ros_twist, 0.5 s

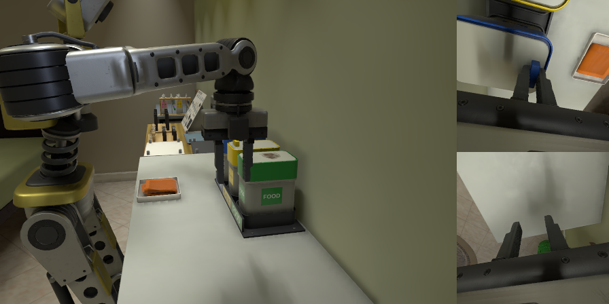R 353 -415 252, 0 0 -100, 100 -7 0, 38. L 489 129 217, 0 0 -100, -100 6 0, 12. Base. Camera 194 -959 457, 25 93 -27, 96 -26 0

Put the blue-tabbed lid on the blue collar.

right_twist: {linear: {x: 0.000, y: 0.000, z: 0.000}, angular: {x: 0.00, y: 0.00, z: 0.00}}
right_gripper: {position: 0.038}
left_twist: {linear: {x: -0.001, y: -0.001, z: -0.012}, angular: {x: 0.00, y: 0.00, z: 0.00}}
left_gripper: {position: 0.000}
cmd_vel: {linear: {x: 0.000, y: 0.000}, angular: {z: 0.000}}
